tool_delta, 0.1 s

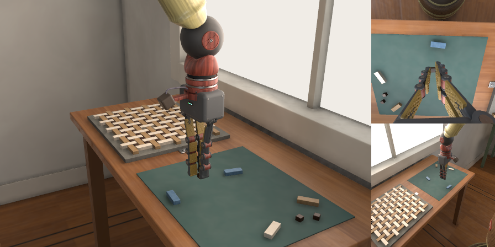R 31 401 738, 0 100 -1, -54 1 84, 12. Camera 469, 0 38 93, 100 0 0

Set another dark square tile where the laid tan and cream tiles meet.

R489552500499500501497
